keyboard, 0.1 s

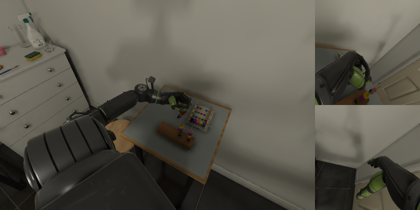R 512 241 -13, 0 100 0, 78 0 62, 96, tips 15 -12 123, 21 106 124, 4 106 125, -13 107 122, -28 104 102. L 135 482 440, 66 26 -70, -73 0 -68, 0, tips 18 -38 106, 20 -51 108, 6 -45 63, -10 -42 56, -22 -42 51. Base. Head 51 46. Camera 636, 0 72 70, 100 0 0

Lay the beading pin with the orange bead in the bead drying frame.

L> d7 f5 w3 i3 q1 j3
